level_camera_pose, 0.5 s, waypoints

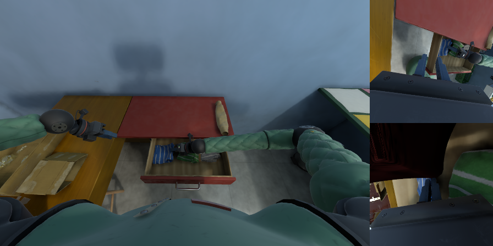R -79 764 368, -78 60 18, 62 74 25, 4. L -362 524 327, 42 87 25, 90 -43 -1, 24. Base. Head 0 52. Camera 1435, 0 79 62, 100 0 0
R480691342422560518562574525004 L409631332542587525590457499024 B500500500 E500500

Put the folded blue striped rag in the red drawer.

R481691342419556518559572536006 E501500
